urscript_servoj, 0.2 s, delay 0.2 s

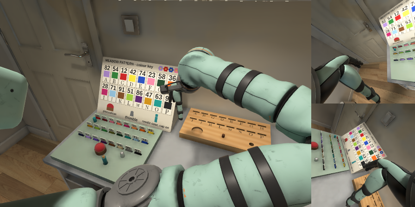R joints 84 130 -56 131 126 -69 50, 396 -375 264, -5 6 -100, 100 0 -5, 81, tips 13 -10 103, 20 89 104, 6 90 105. L joints 148 70 -95 121 -115 103 -122, 446 123 345, 0 0 -100, -98 -19 0, 81, tips 13 10 103, 18 -89 104, 3 -90 105. Torso joints 163. Base. Camera -72 -242 639, 80 -12 -59, -18 -98 -5
servoj([1.4638, 2.2644, -0.9780, 2.2809, 2.2033, -1.1989, 0.8802]) # right
rq_move(0) # right
set_thumb([0.013, -0.010, 0.103]) # right
set_index([0.020, 0.089, 0.104]) # right
set_middle([0.006, 0.090, 0.105]) # right
servoj([2.5906, 1.2205, -1.6533, 2.1123, -2.0003, 1.7904, -2.1368]) # left
rq_move(0) # left
set_thumb([0.013, 0.010, 0.103]) # left
set_index([0.018, -0.089, 0.104]) # left
set_middle([0.003, -0.090, 0.105]) # left
set_torso([0.163])
set_base([0.000, 0.000, 0.0000])

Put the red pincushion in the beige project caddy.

servoj([1.6135, 1.8522, -1.0756, 2.2942, 2.0446, -1.4146, 1.3728]) # right
servoj([2.5952, 1.2228, -1.6523, 2.1130, -1.9985, 1.7940, -2.1395]) # left
set_base([0.000, 0.000, -0.0001])
